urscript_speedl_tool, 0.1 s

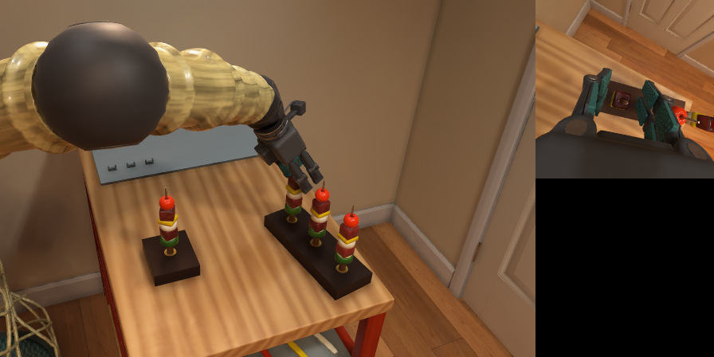R 101 654 924, 43 86 28, 55 0 -83, 52. Base. Camera 803, 3 59 81, 100 -5 0

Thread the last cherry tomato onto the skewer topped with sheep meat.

speedl(in_tool([-0.001, 0.003, -0.013, 0.00, 0.00, 0.00]), a=5)
rq_move(137)
set_base([0.000, 0.000, 0.00])
